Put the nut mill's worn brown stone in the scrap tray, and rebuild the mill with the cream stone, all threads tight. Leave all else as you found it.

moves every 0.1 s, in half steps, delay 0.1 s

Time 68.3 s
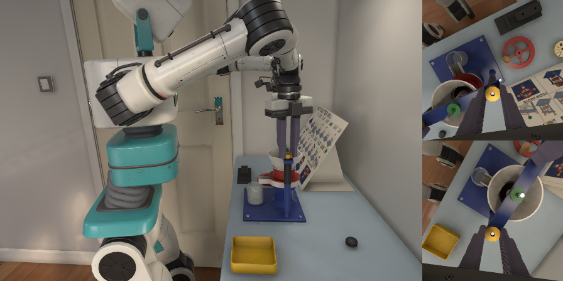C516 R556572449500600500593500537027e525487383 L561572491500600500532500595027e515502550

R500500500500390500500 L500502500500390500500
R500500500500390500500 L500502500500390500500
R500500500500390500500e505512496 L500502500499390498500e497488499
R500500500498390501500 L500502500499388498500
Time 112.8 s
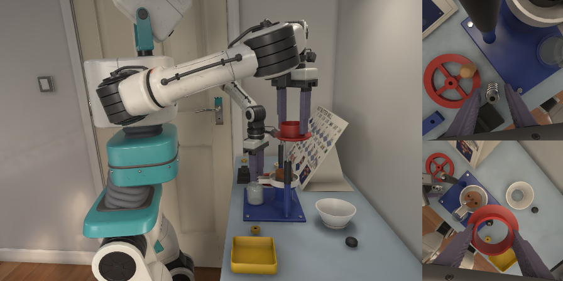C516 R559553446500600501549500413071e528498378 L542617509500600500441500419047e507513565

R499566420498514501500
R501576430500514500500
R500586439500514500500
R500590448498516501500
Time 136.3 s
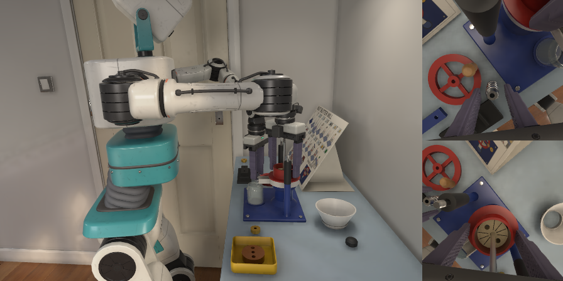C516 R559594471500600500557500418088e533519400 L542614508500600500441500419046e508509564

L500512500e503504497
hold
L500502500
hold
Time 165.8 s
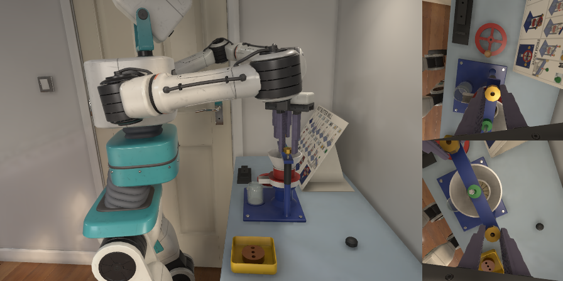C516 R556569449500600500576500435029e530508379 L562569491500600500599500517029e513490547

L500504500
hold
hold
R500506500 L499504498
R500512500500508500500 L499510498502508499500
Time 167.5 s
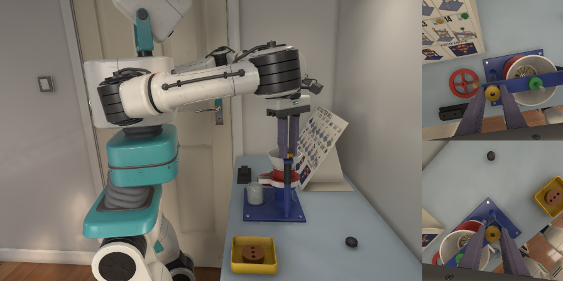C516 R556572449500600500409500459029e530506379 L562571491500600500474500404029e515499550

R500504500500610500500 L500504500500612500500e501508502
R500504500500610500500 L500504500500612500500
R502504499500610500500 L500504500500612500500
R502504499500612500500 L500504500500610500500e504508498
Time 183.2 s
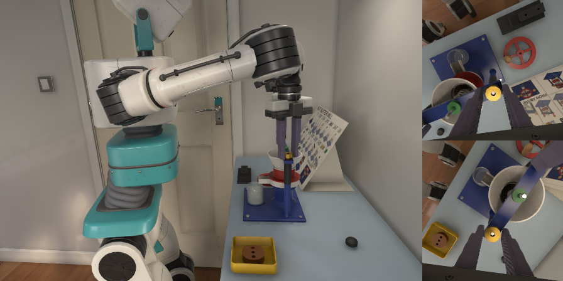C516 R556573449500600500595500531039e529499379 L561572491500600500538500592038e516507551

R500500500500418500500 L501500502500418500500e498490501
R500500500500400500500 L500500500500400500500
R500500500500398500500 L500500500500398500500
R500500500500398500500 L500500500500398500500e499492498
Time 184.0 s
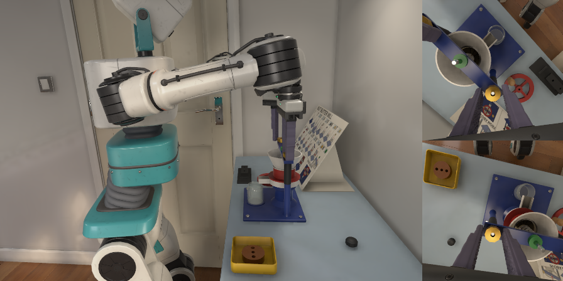C516 R556573449500600500497500600038e529503379 L562572491500600500422500562038e515505550

R500500500500398500500 L499498498500398500500
R500500500500398500500e500502500 L500500500500398500500e501492497
R500500500500398500500 L501500502500398500500
R500500500500396500500 L500500500500398500500
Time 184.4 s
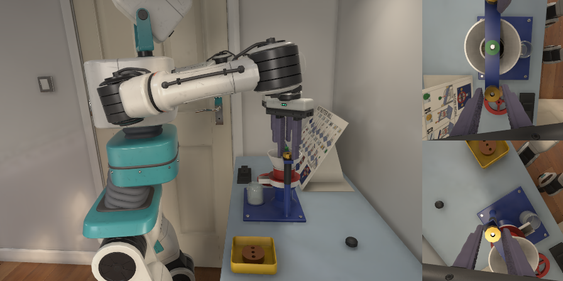C516 R556573449500600500428500569038e530505379 L561573491500600500401500488038e515503550

R500502500500396500500 L500500500500398500500e497488499
R500502500500398500500 L500500500500398500500
R500500500500398500500 L500500500500398500500
R500498500500398500500 L500500500500398500500e497490499
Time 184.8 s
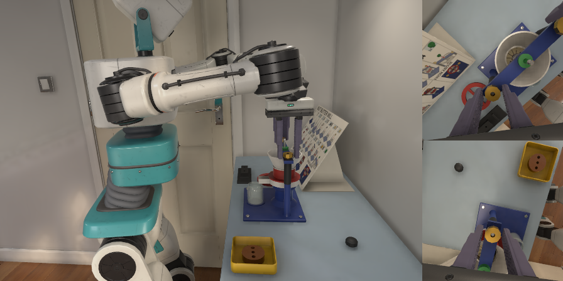C516 R556573449500600500400500498038e530506379 L562572491500600500437500422038e515501550

R500500500498398501500 L500500500500398500500
R500500500498398501500 L499500498500398500500
R500500500500398500500 L500500500500398500500e497488499
R500500500501398502500 L500500500499398498500
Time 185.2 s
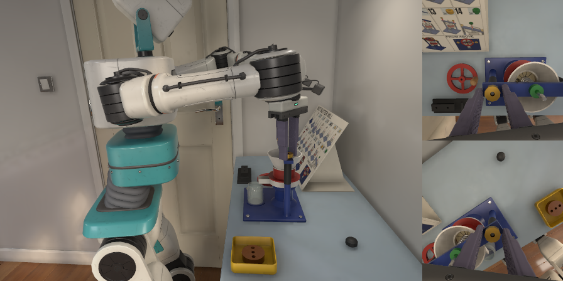C516 R556573449500600500430500428038e530508379 L561572491500600501510501400038e515499549

R500500500501398502500 L499500498499398498500e497484497
R500500500500398500500 L500500500500398500500
R500500500500398500500 L500498500498398501500
R500500500500398500500e500498500 L500500500500396500500e497486497
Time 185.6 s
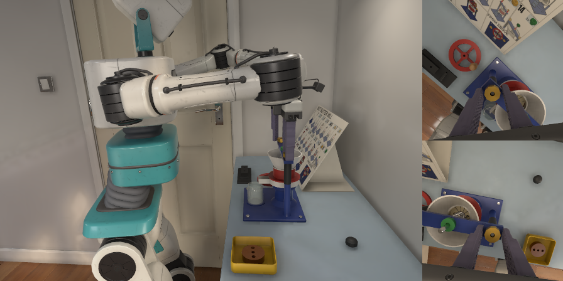C516 R556573449500600500501500400038e530509379 L561573491500600501577500436038e514496548

R500500500500398500500 L501500502500396500500
R499500498500398500500 L500500500500398500500
R500502500500404500500 L500500500500406500500e495484498
R500500500500440500500 L500500500499442498500
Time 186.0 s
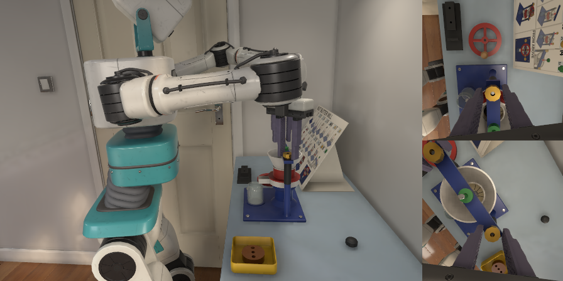C516 R556573449500600500570500429038e530510379 L561572491500600500600500509038e514494548

L499500498499480498500
hold
R502500499500500500463 L501500502500500500463
hold
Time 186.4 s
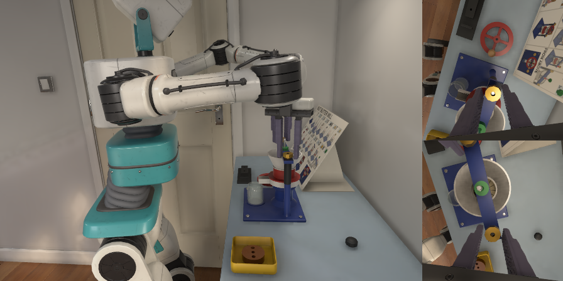C516 R556573449500600500587500450038e530510379 L561573491500600500594500534038e513492547

R500500500
hold
hold
hold
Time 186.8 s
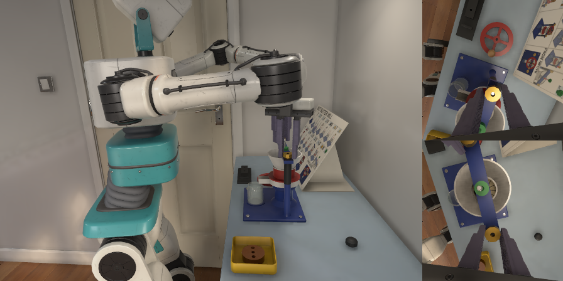C516 R556573449499600500587501450029e530510379 L561573491500600500594500534034e513492548

hold
hold
R502500499499546498500 L499500498501546502500
R502500499499594498500 L499500498501594502500
R502500499499610498500 L499500498500610500500e502514506
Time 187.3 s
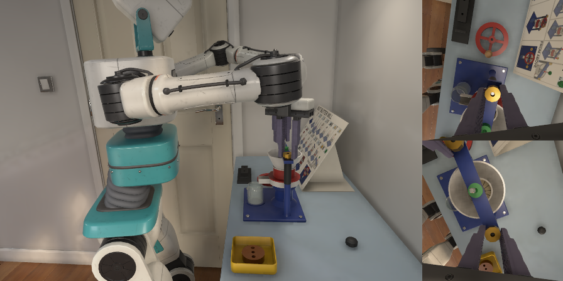C516 R556573449500600501572501431029e530510378 L562573491500600501599500511029e513493548

R502500499497610499500 L499500498500610500500
R502500499497610499500 L499500498501610502500
R502500499499610498500e499488503 L499500498501610502500e503512501
R502500499499610498500 L499500498501610502500
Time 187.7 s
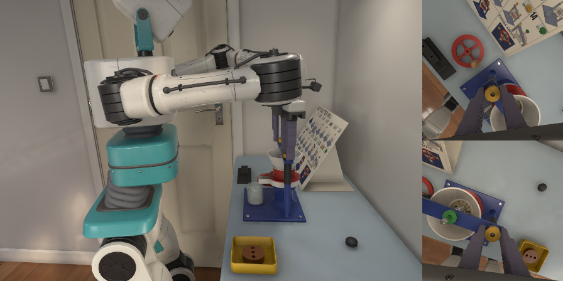C516 R556573449500600500498500400029e530510379 L562573491501600500575500434029e514496549

R502500499500612500500 L499500498501610502500
R502500499500612500500 L499500498501610502500e503510501
R502500499500610500500 L499500498501610502500
R502500499500610500500 L499500498501612502500
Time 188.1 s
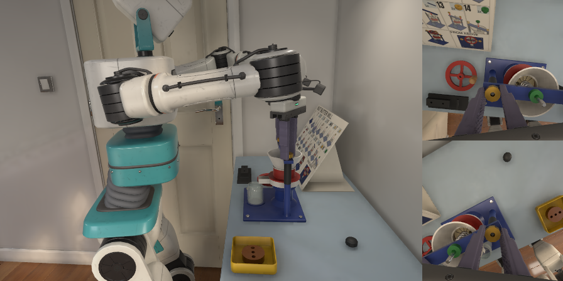C516 R556573449500600500431500428029e530508378 L562573491501600500511500401029e514499550

R502500499500610500500 L500500500501612502500e502508499
R501500497500610500500 L500500500500610500500
R501500497498612501500 L500500500500610500500
R501500497498612501500e499486503 L500500500500610500500e499504503
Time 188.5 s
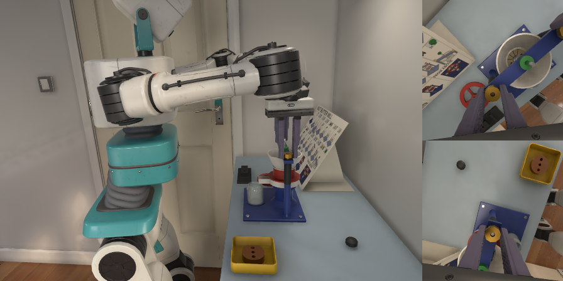C516 R556573449500600501401500512029e530507378 L562573491500600500426500433029e515501550

R501500497500610500500 L500500500500610500500
R501500497499610498500 L500500500500610500500
R499500498499612498500 L500500500500610500500
R499500498500612500500 L500500500500610500500e502506499
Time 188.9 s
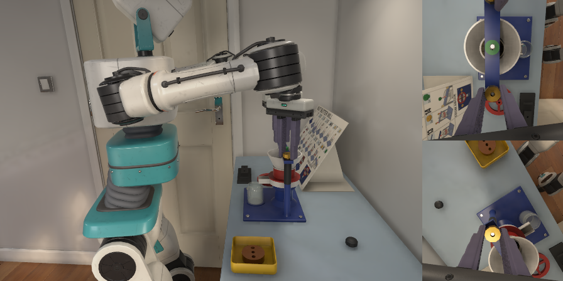C516 R556573449500600500435500576029e530504379 L562573491500600500400500499029e515503550

R499500498498610501500 L500500500500610500500
R500500500498610501500 L500500500500610500500
R500500500500610500500 L500500500500612500500e499504503
R500500500500610500500e498482505 L500500500500612500500
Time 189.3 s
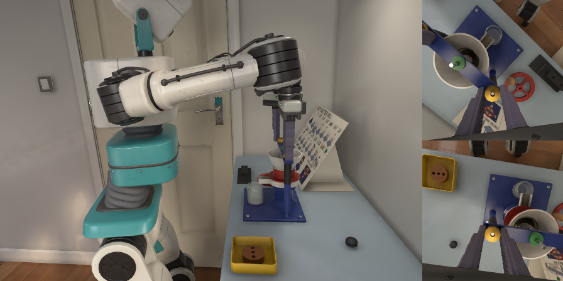C516 R556573449500600500513500599029e529503379 L561573491500600500432500574029e515505550

R500500500500610500500 L500500500500610500500
R500500500500610500500 L500500500500610500500
R500500500500602500510 L500500500500604500510e499504503
R500500500498564501509 L500500500500564500508
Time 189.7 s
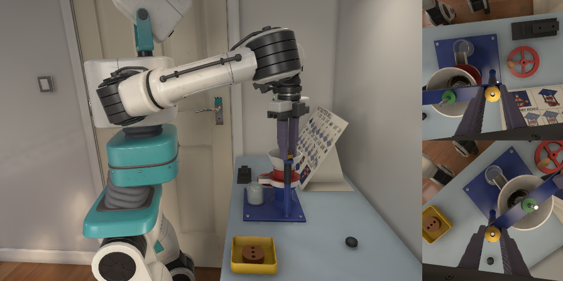C516 R556573449500600500587500549029e529500379 L561573491500600500519500598029e516507551

R500500500498524501500 L500500500500524500500
L500500500500504500500
R500500500500492500500 L499500498500490500500
R500500500500452500500 L499500498500452500500
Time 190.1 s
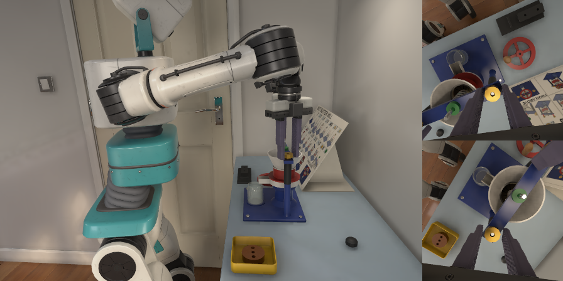C516 R556573449500600500595500531038e529499380 L561573491500600500537500593037e516507551

R500502500500410500500 L500500500500412500500
R500500500500394500500 L501500502500394500500e498490501
R500500500500390500500 L500500500500390500500
R499500498500390500500 L500500500500388500500
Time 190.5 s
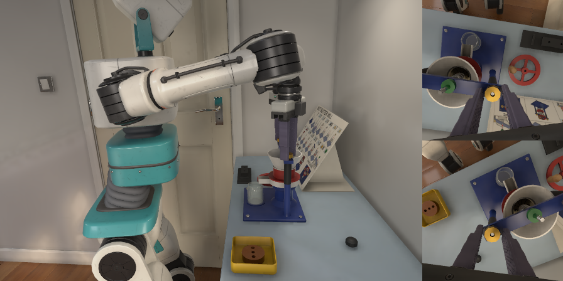C516 R556573449500600500557500583038e529501380 L561573491500600500473500596037e515506551

R500500500501390502500 L502500499500390500500e499492498
R500500500501390502500 L502500499500390500500
R500500500500390500500 L500500500500390500500
R500500500500390500500 L498500501500390500500e499490498
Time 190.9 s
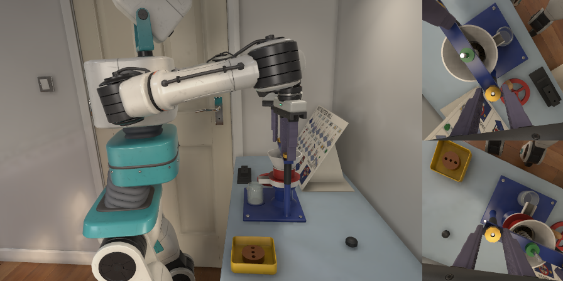C516 R556573449500600500476500597038e530503379 L562573491500600500410500544037e515505550

R500500500500390500500 L498500501500390500500
R500500500500390500500 L500498500500390500500
R500500500500390500500e500502500 L500500500500390500500e499488498
R500500500501390502500 L500500500500390500500
